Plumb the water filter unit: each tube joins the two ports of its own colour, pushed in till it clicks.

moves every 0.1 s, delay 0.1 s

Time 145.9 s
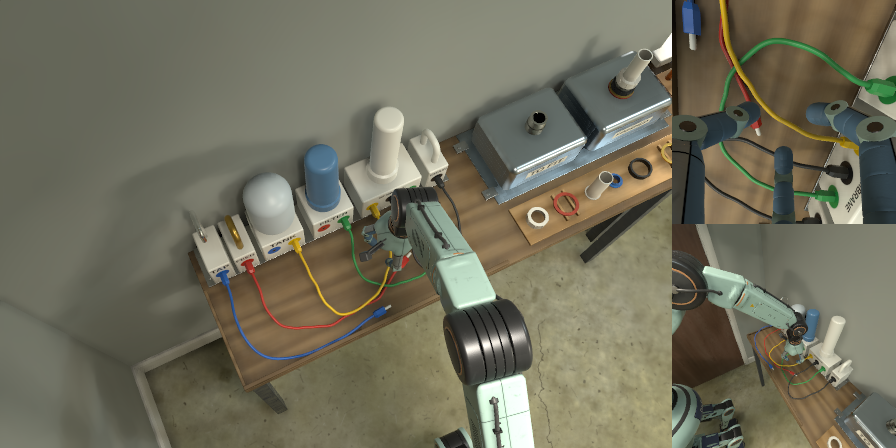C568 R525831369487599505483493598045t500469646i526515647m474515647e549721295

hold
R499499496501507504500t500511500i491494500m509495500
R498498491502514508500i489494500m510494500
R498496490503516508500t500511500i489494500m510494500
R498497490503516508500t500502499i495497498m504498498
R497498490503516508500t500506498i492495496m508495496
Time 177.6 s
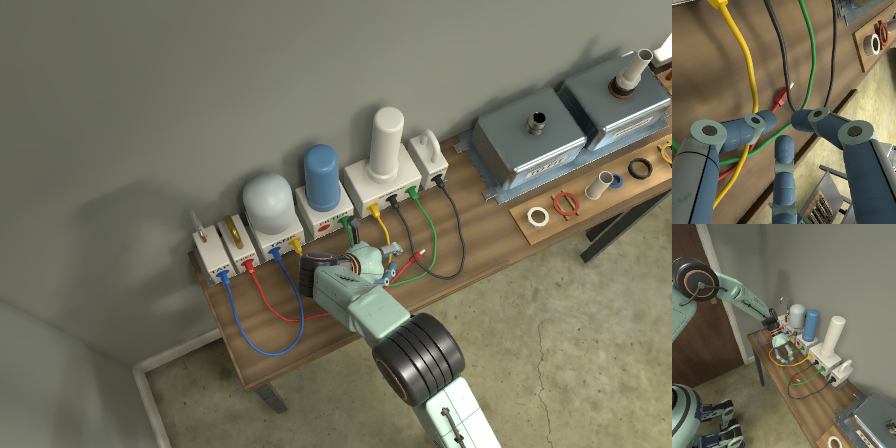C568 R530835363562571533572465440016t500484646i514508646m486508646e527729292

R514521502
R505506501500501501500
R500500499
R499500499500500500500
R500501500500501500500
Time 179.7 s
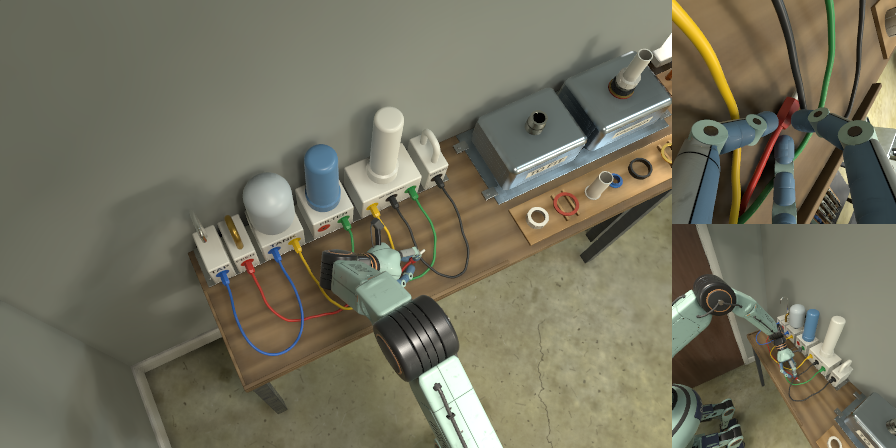C568 R539850366565570530568464436015t500486646i514508646m487508646e527739300

R501506500501497499500t500504500m504497500
R502508499501496499500t500504501i496497500m504497500
R502509498500496499500t500497501i500499500m504497500
Rt500497501m501498500
R503509499t500503499i493495496m505495497
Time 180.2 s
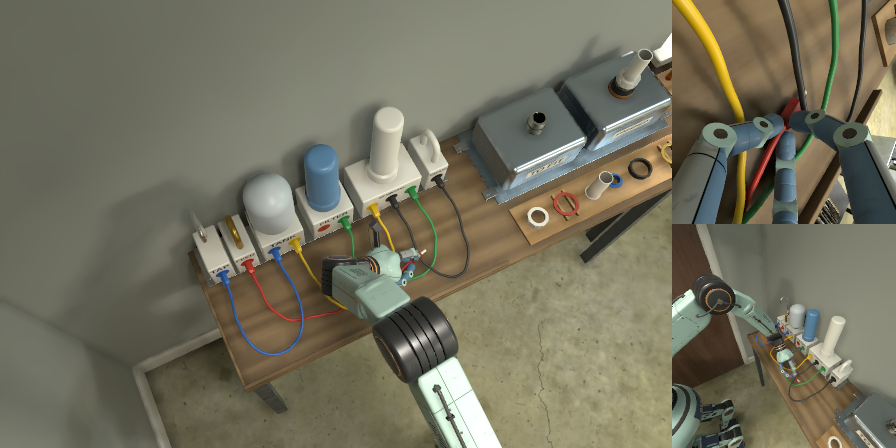C568 R539850367564568535571464439008t500491645i512507647m491507647e526739300

Rt500505498i490494495m507494495
Rm507494496
R503504499
R503499499
R502495500
R501492500
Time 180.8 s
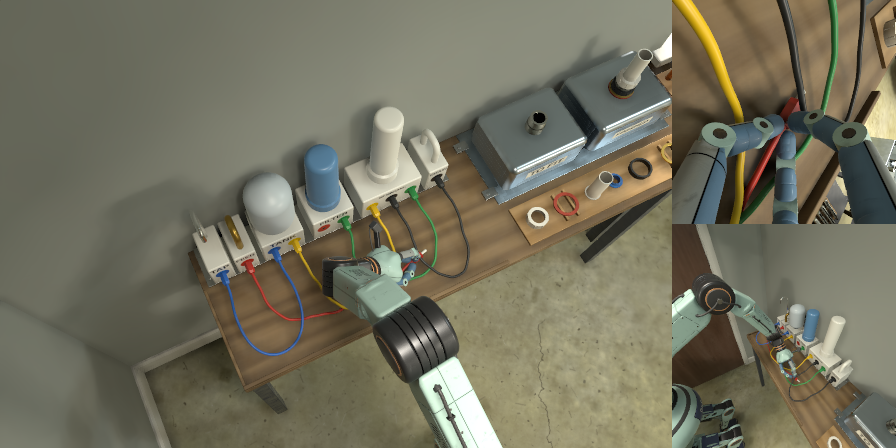C568 R539849366564568535571464440004t500491646i508505646m491507647e527738299

hold
R500498500
hold
hold
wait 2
R492498497
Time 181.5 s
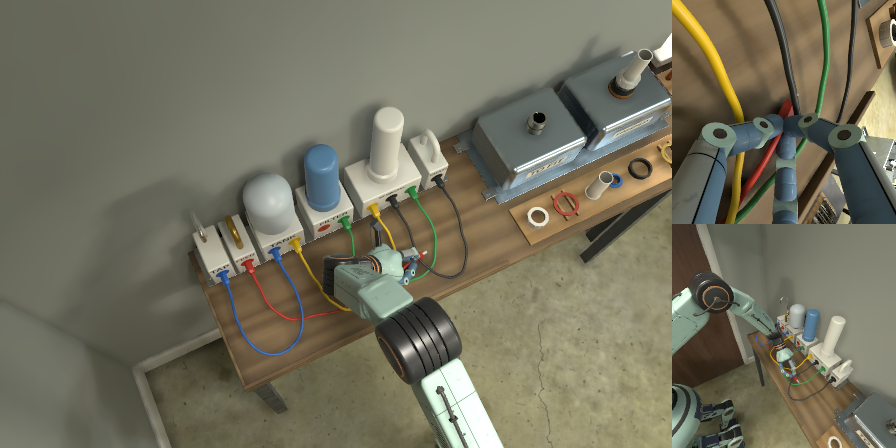C568 R539848366564568534571464440002t500491646i506504645m492507647e527737299

R483496494500499500500
R479493492500498499500
R480491492500496499500
R481488492500493499500
R483485493501491499500
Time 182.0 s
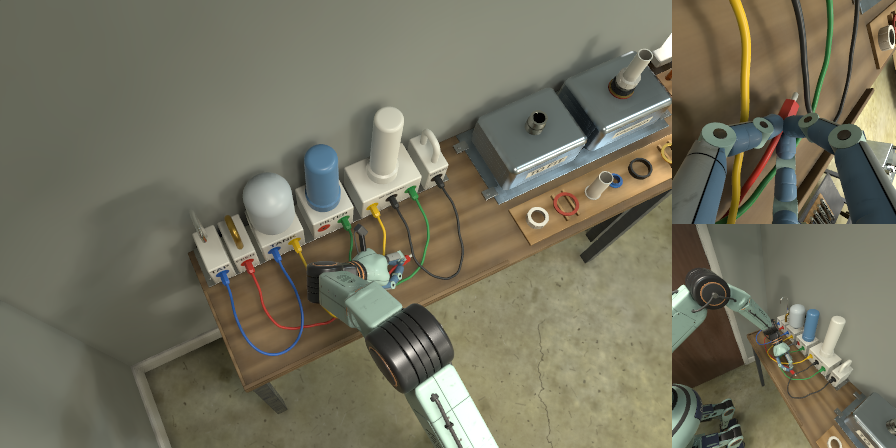C568 R528843362562567540575463446002t500491646i506504645m492507647e523734294

R486484494501487499500
R488483496502484498500
R489483497502483498500
R488486497502482498500
R489490497502482498500
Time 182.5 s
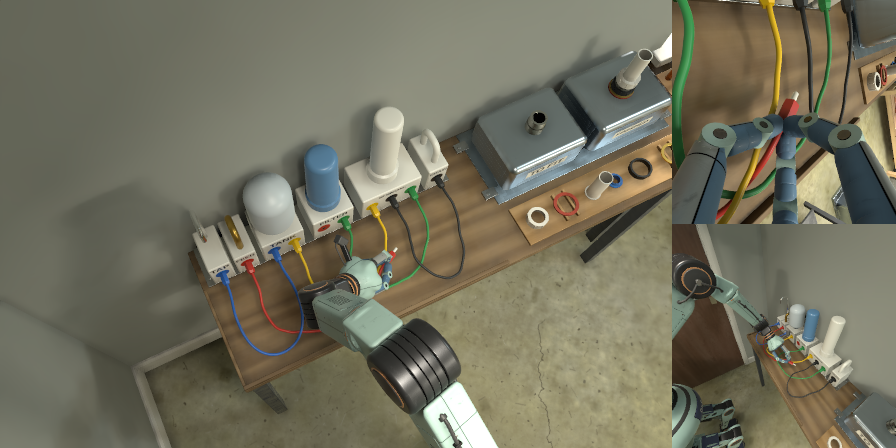C568 R522835361550564558586462467002t500491646i506503645m491507647e525725286

R490493497502483499500
R490495498502483499500
R489497498503482499500
R489498498503482499500
R488498499503483499500
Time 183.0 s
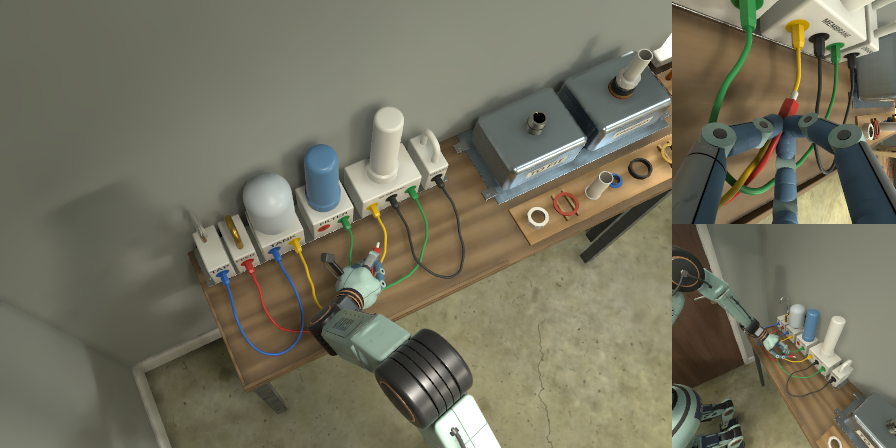C568 R514832360527559576592460499002t500491646i506503644m491507647e527719282

R489498500503483499500
R489499500502482499500
R489501500502482500500
R489501501503482500500
R489502503503482500500
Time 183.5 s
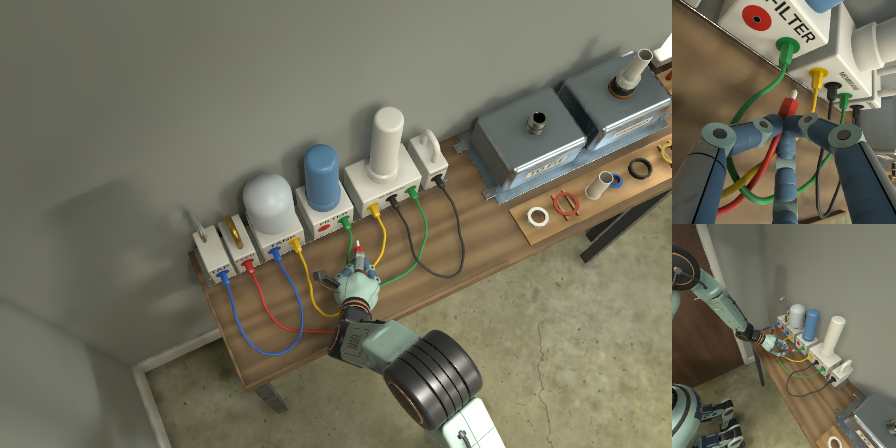C568 R507832361500554584587458527002t500491646i506503644m491507647e530718282

R489503504503482501500
R489505504503483501500
R489506505503483500500
R490506506502483500500
R492507509502483501500
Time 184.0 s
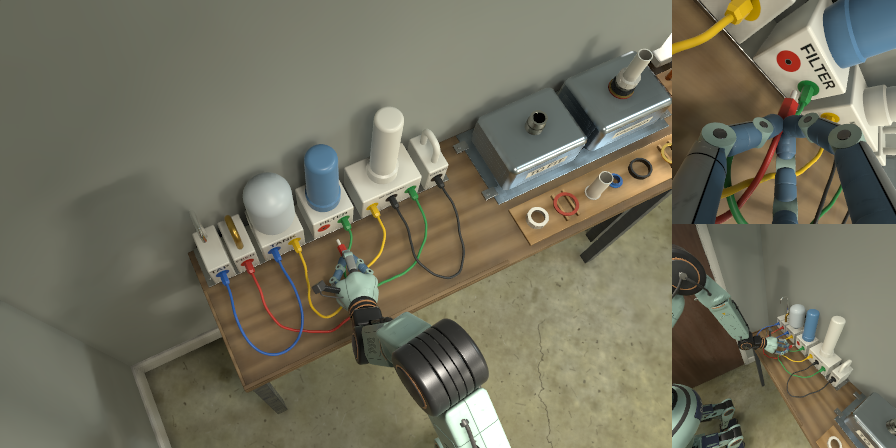C568 R501834363475550583576457549002t500491646i506503644m491507647e533720288

R493510514502486501500
R494511517502490501500
R496507512t500501499i499500500m504496497
R499502504500498500500t500504498i497498498m507494495
R500500500500499500500
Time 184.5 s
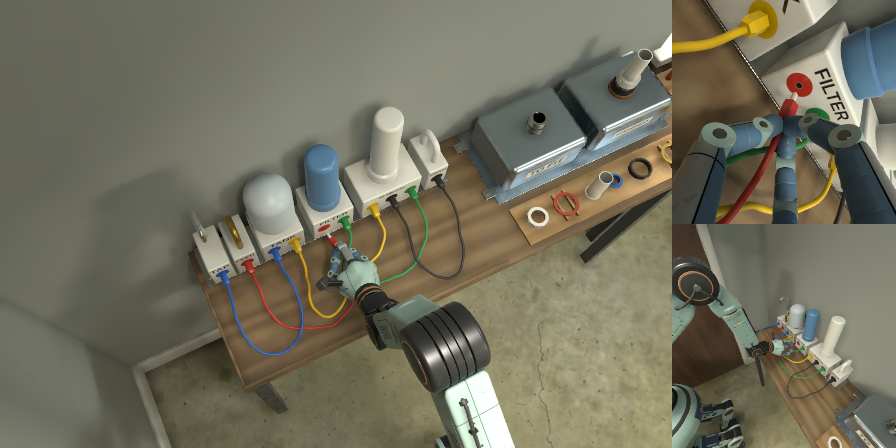C568 R499838369462548579568456559003t500491646i506504645m491507647e535726294

Rm507494496
hold
hold
hold
R497501503501500501500
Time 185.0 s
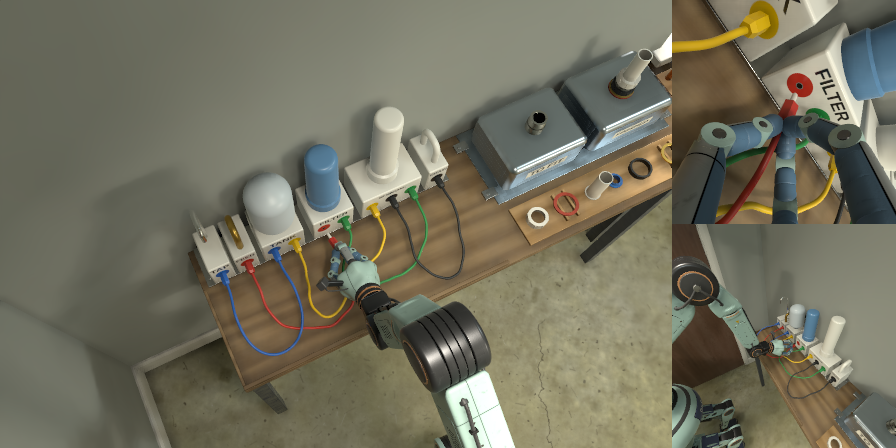C568 R498838369462548579568456559002t500491646i506503644m492506647e535726294

R495501506503500501500
R495500507
R496500506
R497500506
R497500506
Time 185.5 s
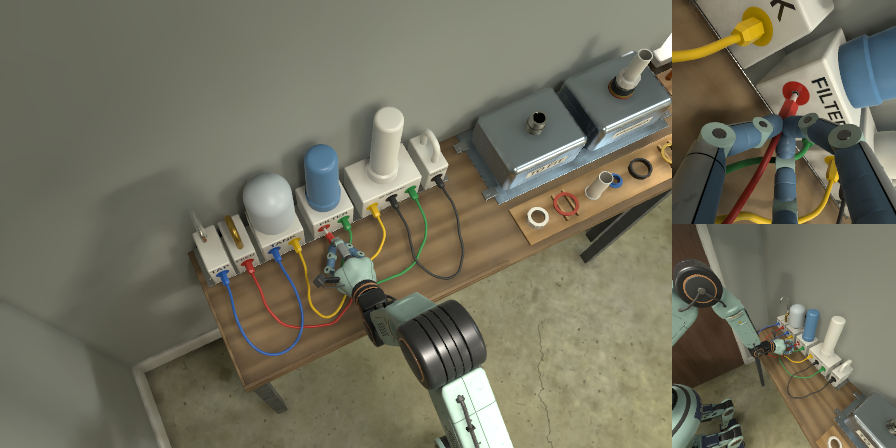C568 R496838372461546580568456558002t500491646i506503644m492506647e534728295

hold
hold
hold
R497501501505500503500
R494502501509500505500
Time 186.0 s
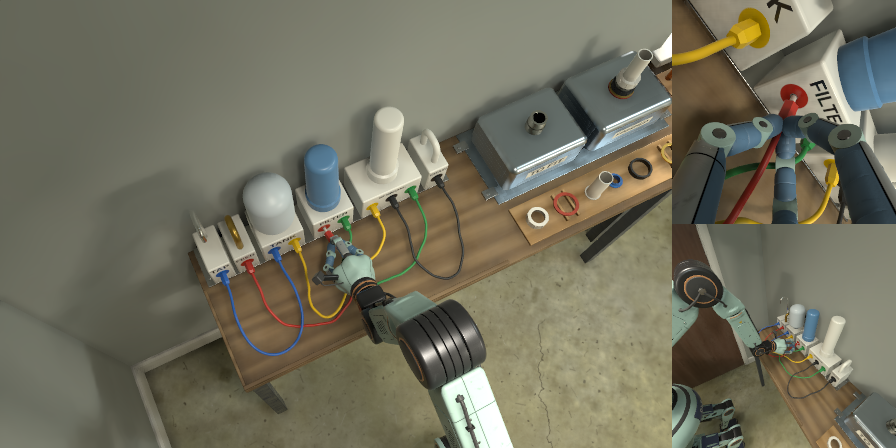C568 R496838373460541582569455556002t500491646i506503644m492506647e534729296

R492502505507500503500
R492500510
R493500513
R492499516
R489499519
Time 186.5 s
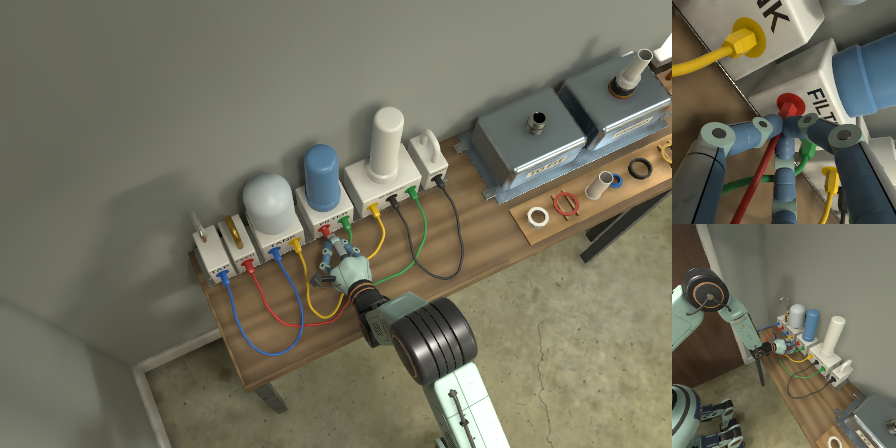C568 R494839376460538584570454554001t500491645i506503644m491505645e532733298

R489500519
R489500519
R490500517
R492501512
R495501506
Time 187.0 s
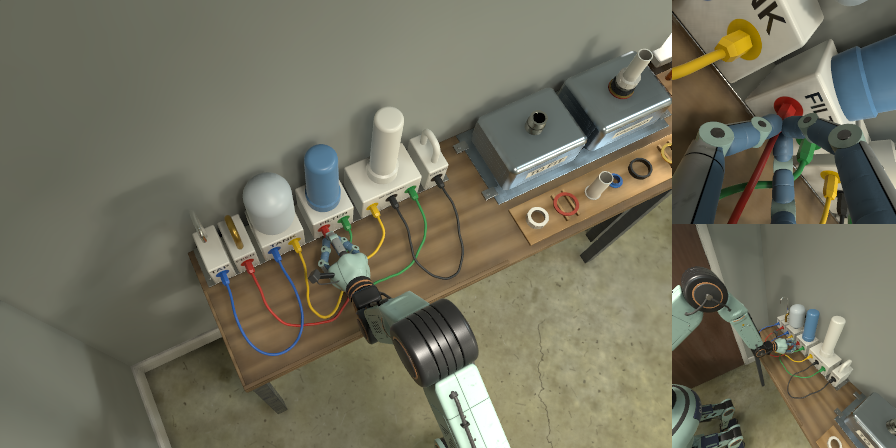C568 R493838376461538584570454554002t500490645i505503644m490505645e532733298

R498501501
R500501496i497498499
R500501496t500506497i496498498m509495496
R500501498t500507497i495497497m510494495
Rt500507496i494496496m511493494
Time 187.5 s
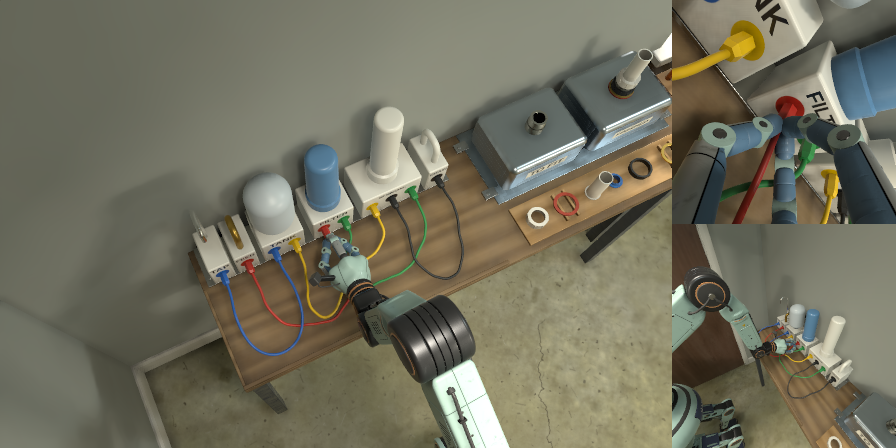C568 R494839375460537584570453554000t500491646i505503644m492505646e532733298

Rt500508496i493496496m512492493
hold
Rt500504497i497498498m507495495
R500500498t500496500i506503501m499500499
Rt500491500i511506502m492504500
Rt500490501i511507503m492504501
Rt500492501i508505502m491503501
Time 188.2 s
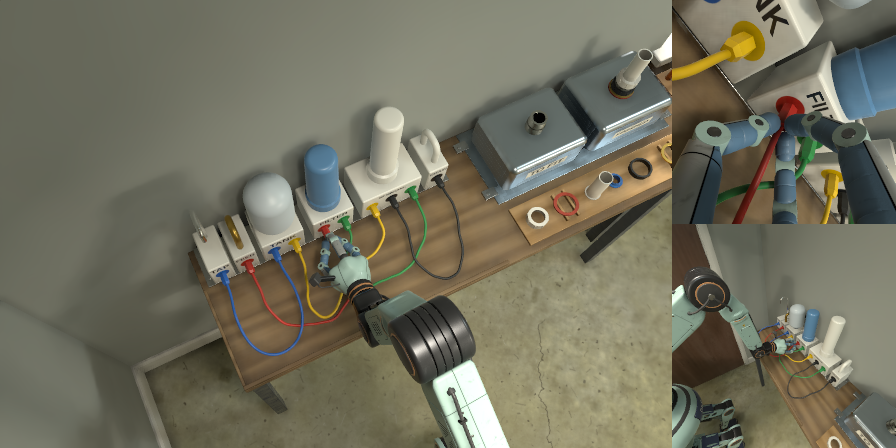C568 R494838374460537584570453554015t500484646i512507645m488508646e532733298

Rt500497501m493502501
Rm494502500
Rm495501500
hold
R501498499m497500501
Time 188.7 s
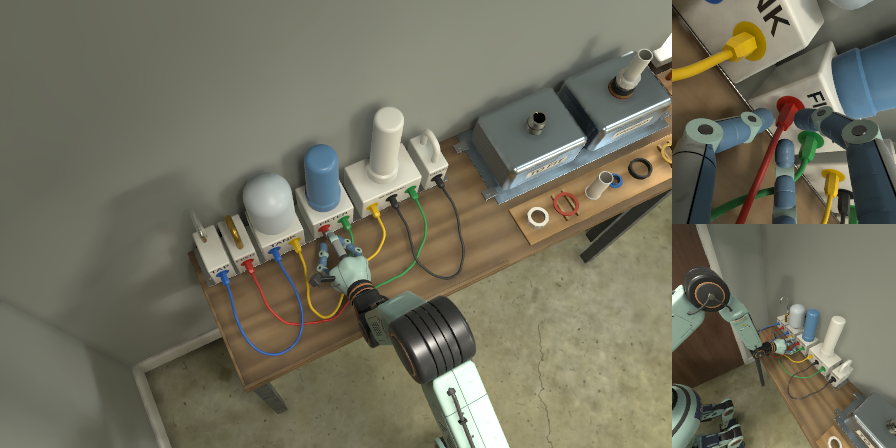C568 R494838374460537584570453554024t500481647i516510646m482511646e532733298

R503489495m497499501
R506480490m498499501
R508471483m500499501
R510467479m503499500
R511464478498500499500
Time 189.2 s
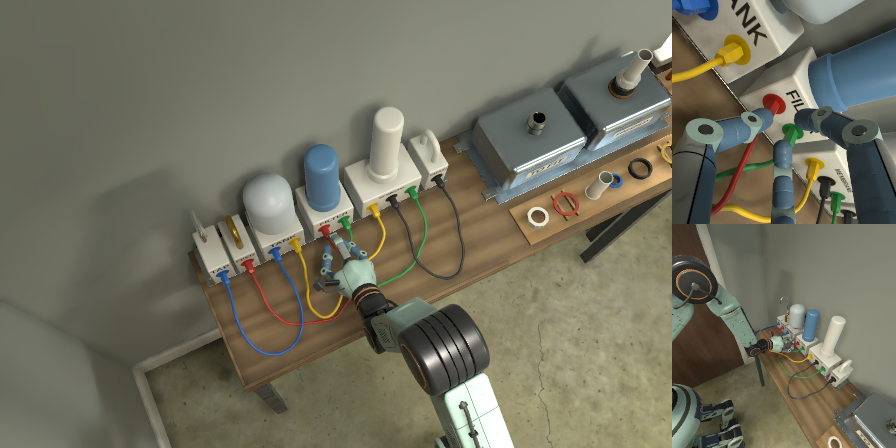C568 R498825366460537584570454554024t500481647i516510646m481510647e536721290

R510464479495500498500t500494499i506503500m497503499
R508465482492500497500t500482499i516509500m486509499
R508466484490500495500t500471500i526515500m475515500
R508465485489500494500t500464500i532518500m468519500
R507465485489500495500t500462500i535520500m466520500
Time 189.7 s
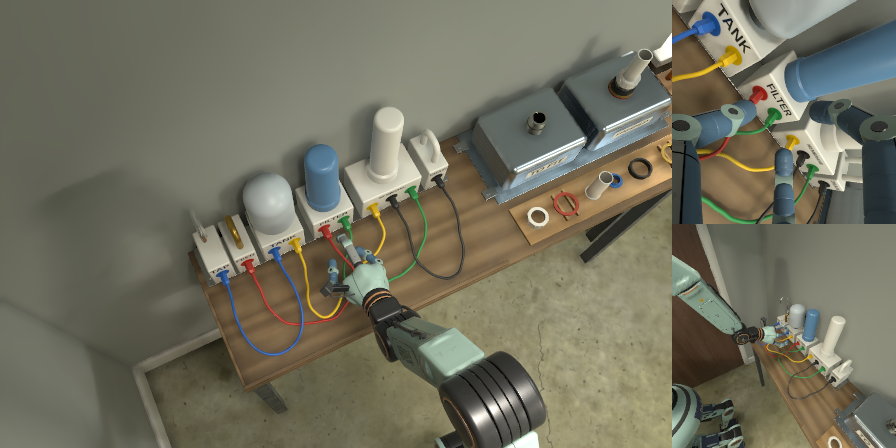C568 R502808357463552577567457561074t500454647i538522647m462522647e548702268

R507465485489500495500t500464499i533519499m467519499
R507468486489500495500
R504480491493500497500
Rt500496500
R499500501
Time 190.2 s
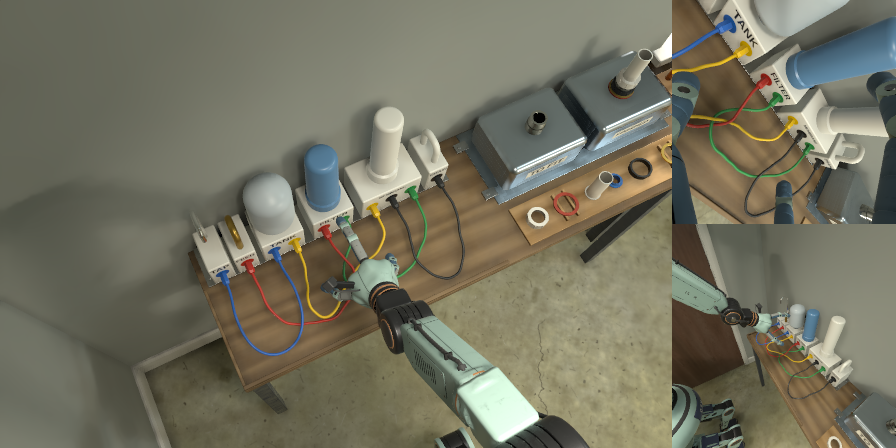C568 R505795351467564569564462566142t500417646i571541646m429541646e556695252

Rt500501500
Rt500501500
hold
hold
hold
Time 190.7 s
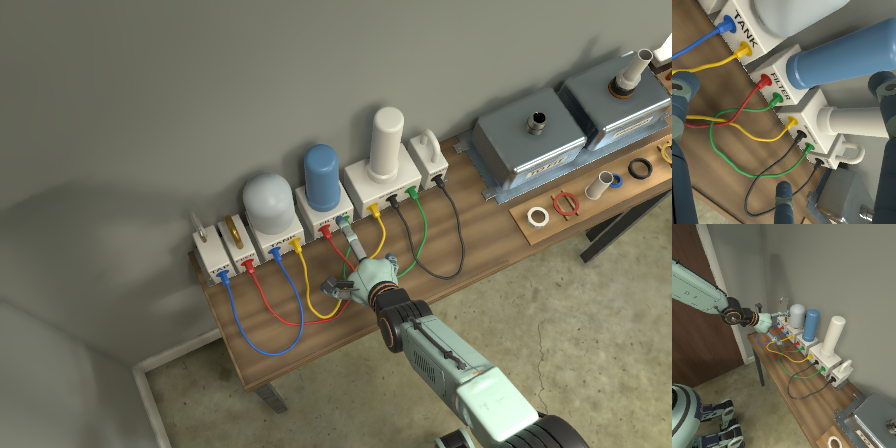C568 R505795351467564569564462566142t500418646i571541646m429541646e556695253

hold
hold
hold
hold
hold
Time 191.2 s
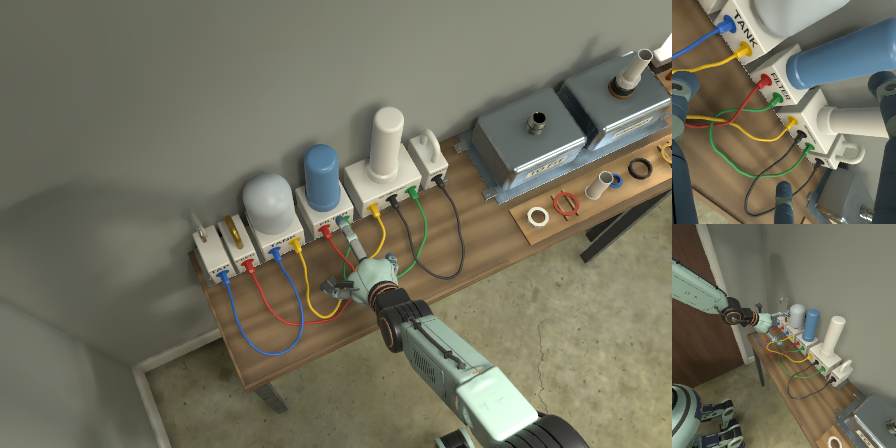C568 R505795351467564569564462566142t500418646i571541646m429541646e556695253

done
